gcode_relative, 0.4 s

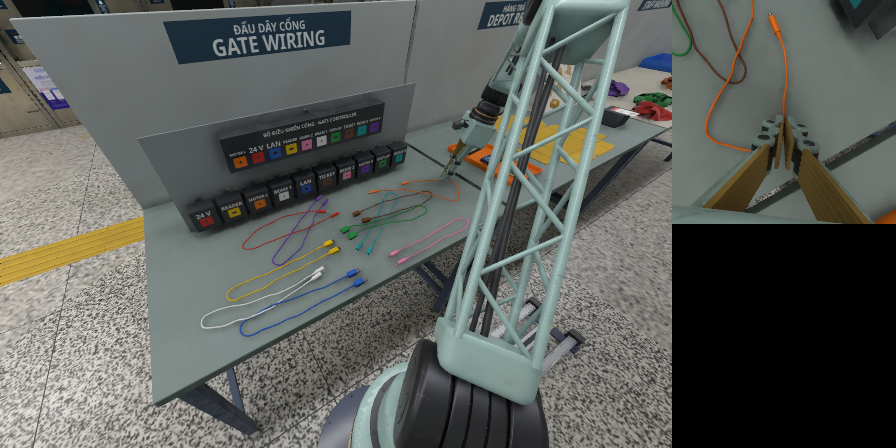R 615 -664 36, 12 18 -98, 81 -58 0, 2. Base. Head -29 44. Camera 51 170 630, 62 -35 -70, -48 -88 0

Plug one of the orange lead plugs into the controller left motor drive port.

G91 G1 X-0.7 Y-1.4 Z-4.4 A0.1 B0.0 C-0.6 S0.0
